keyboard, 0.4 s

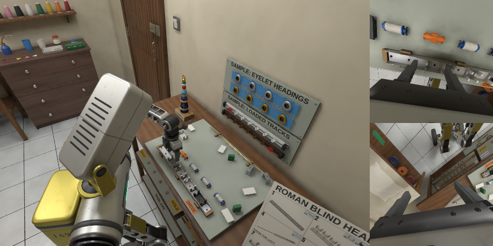R 3 547 68, 0 100 0, -11 0 99, 110. L -69 779 692, 1 100 0, 52 0 -85, 67. Base. Camera 862, -1 64 77, 100 1 0

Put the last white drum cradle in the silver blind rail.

L> d23 r5 w87 e1
